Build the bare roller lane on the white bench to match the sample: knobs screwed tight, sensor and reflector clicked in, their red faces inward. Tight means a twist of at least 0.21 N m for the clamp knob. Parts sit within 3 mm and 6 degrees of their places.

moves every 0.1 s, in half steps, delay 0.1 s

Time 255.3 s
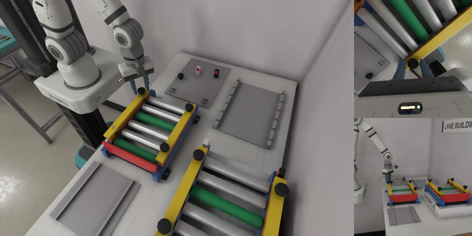C551 R458631391500600500423500436038e404501416

hold
hold
R500500500500500500462
hold
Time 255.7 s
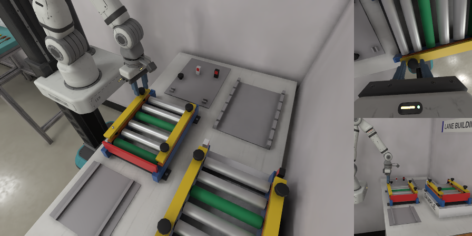C551 R458631391500600500440500420038e404501416

hold
hold
hold
hold
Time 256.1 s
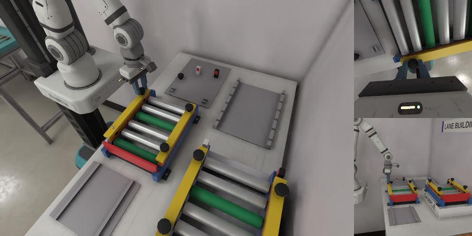C551 R458631391500600500440500420028e404501416

R500500500500508500500
R500500500500546500500
R500500500500590500500
R500500500500616500500
R500498500500620500500
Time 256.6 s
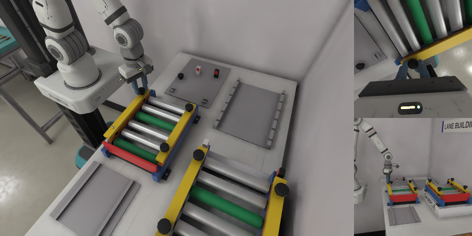C551 R458631391500600500413500450028e404501416

R500498500499620502500
R500498500499620502500
R500498500499622502500
R500498500499622502500
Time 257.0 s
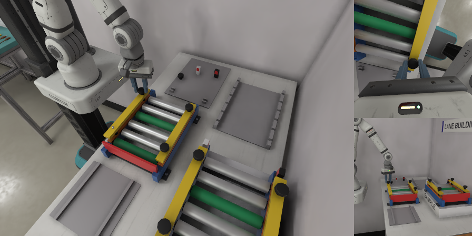C551 R458631391500600500405500530028e404501416

R500498500500622500500
R500498500500620500500
R500498500500620500500
R500498500500622500500
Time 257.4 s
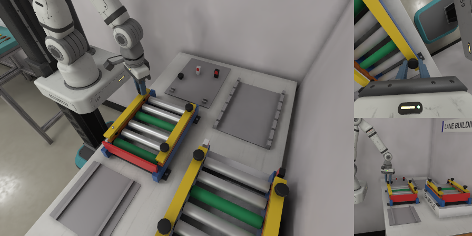C551 R458631391500600500458500591028e404501417

R500498500500622500500
R500498500500622500500
R500498500500620500500
R500498500500620500500
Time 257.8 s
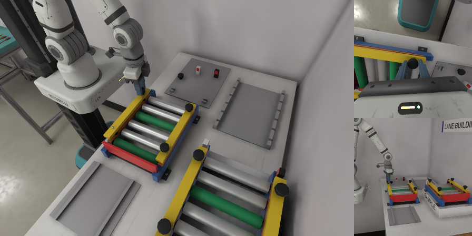C551 R458631391500600500540500592028e404501417

R500498500500620500500
R501498498500622500500
R501498498500622500500
R501498498500622500500
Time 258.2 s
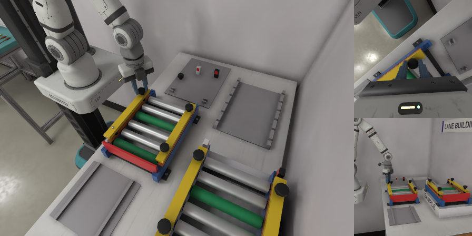C551 R458631391500600500595500532028e404501416

R500498500499620502500
R500498500499620502500
R500498500500620500500
R500498500502622501500
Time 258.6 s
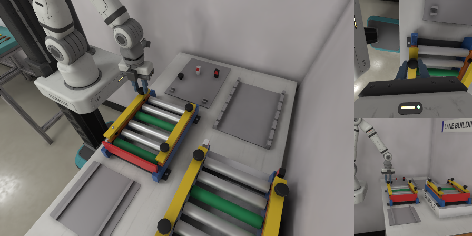C551 R458631391500600500588500452028e404501417

R500498500502622501500
R500498500500622500500
R500498500500620500500
R500498500502614501510
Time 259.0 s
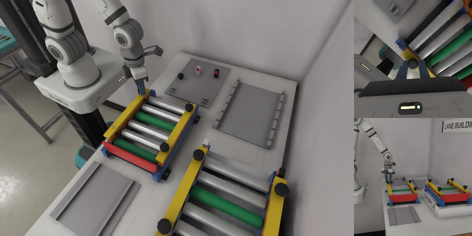C551 R458631391500600500523500403028e404501417

R500498500500576500509
hold
hold
hold
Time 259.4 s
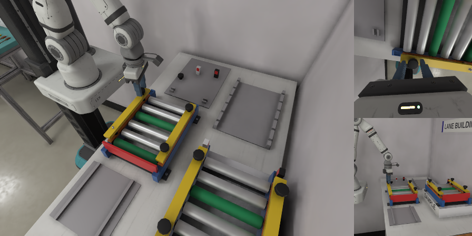C551 R458631391500600500479500402037e404501417

hold
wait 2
R500498500502454501500
R500498500502408501500
R500500500500382500500
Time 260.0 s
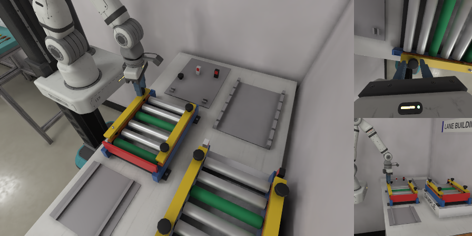C551 R458631391500600500489500401037e404501417

R500500500501380498500
R500500500501378498500
R498500499500378500500
R500500500500380500500
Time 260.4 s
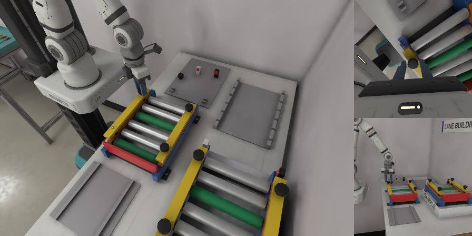C551 R458631391500600500573500432037e404501416

R500500500500380500500
R500500500500380500500
R500500500500378500500
R500498500500378500500
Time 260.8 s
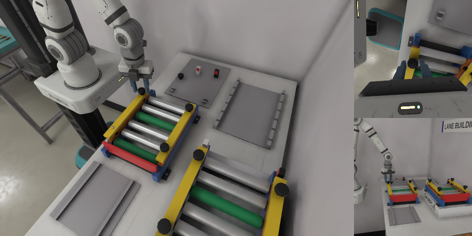C551 R458631391500600500600500497037e404501416

R500498500502380501500
R500500500502380501500
R500500500501380498500
R500500500501378498500
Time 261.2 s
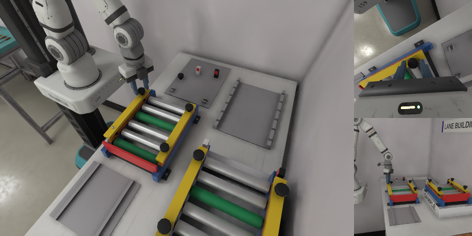C551 R458631391500600500561500579037e404501416

R498500499500378500500
R500500500500378500500
R500500500500380500500
R500498500500380500500
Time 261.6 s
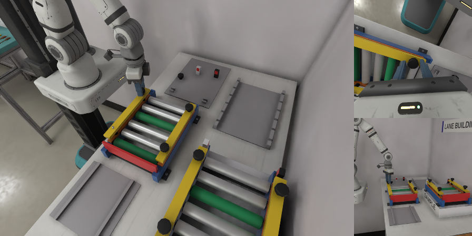C551 R458631391500600500492500600037e404501416

R500500500500380500500
R500500500500380500500
R500500500500380500500
R500498500501378498500
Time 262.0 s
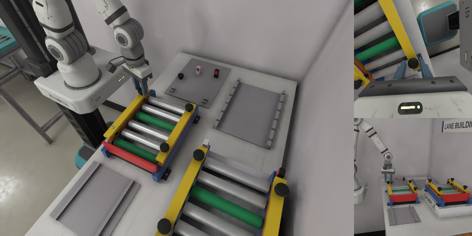C551 R458631391500600500421500562037e404501416

R500500500501378498500
R500500500500380500500
R500500500500380500500
R500500500500380500500
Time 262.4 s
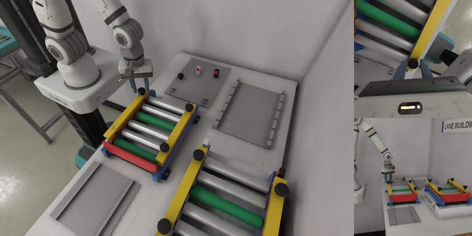C551 R458631391500600500404500473037e404501416

R500500500500386500500
R500500500500424500500
hold
hold
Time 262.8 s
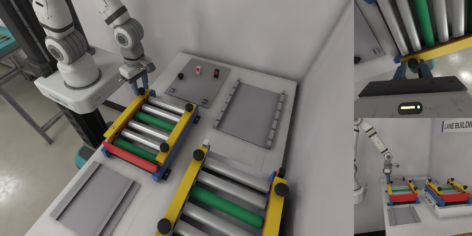C551 R458631391500600500439500421037e404501416

R500498500500500500463
hold
hold
hold
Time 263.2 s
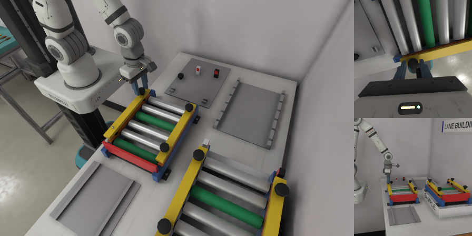C551 R458631391500600500440500420029e404501417

R500500500
hold
R500500500500508500500
R500500500500546500500
R500500500500588500500
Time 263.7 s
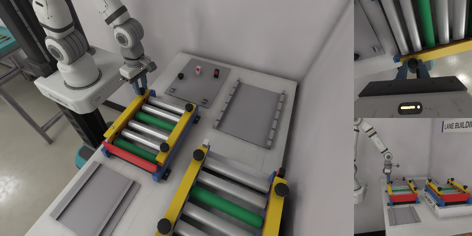C551 R458631391500600500436500423028e404501417

R500500500500612500500
R500500500500618500500
R500500500500618500500
R500500500500618500500
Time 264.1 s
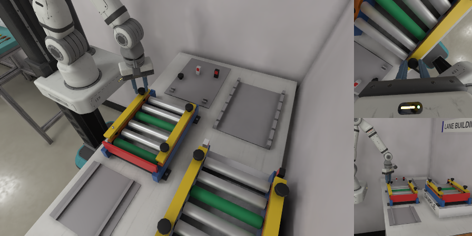C551 R458631391500600500401500488028e404501416

R500500500500618500500
R500500500499618502500
R500500500499618502500
R500500500499618502500
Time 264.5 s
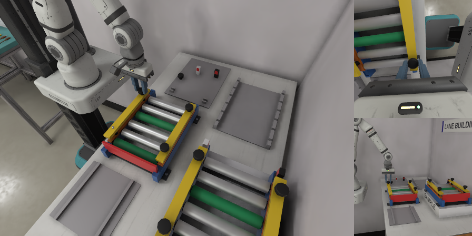C551 R458631391500600500423500564028e404501416

R500500500500618500500
R500500500500618500500
R500500500500618500500
R500500500499620502500
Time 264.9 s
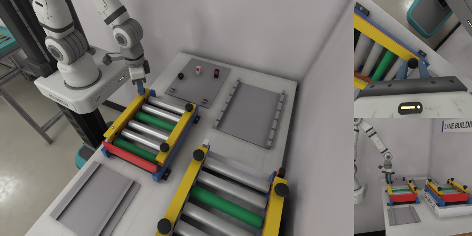C551 R458631391500600500494500600028e404501417

R500500500499620502500
R501500498499618502500
R501500498500618500500
R501500498499618502500
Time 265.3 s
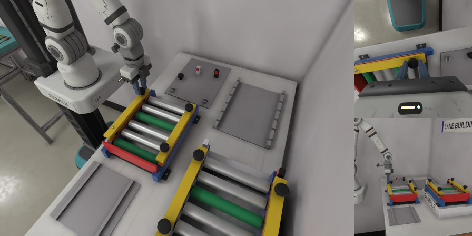C551 R458631391500600500561500579028e404501416

R501500498499618502500
R501500498499612502500
R501500498499574502500
R501500498499532502500
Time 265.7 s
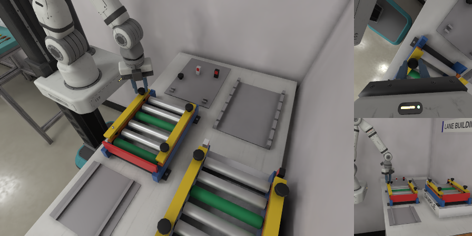C551 R458631391501600501600499504028e404501416

hold
hold
R501500498499502502510
hold
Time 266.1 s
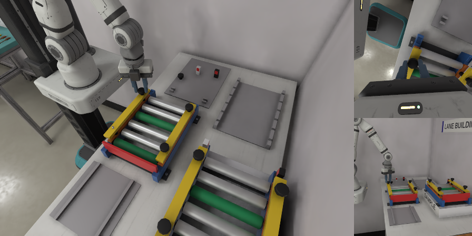C551 R458631391500600500600500499028e404501416

hold
hold
R497496500
R497484500
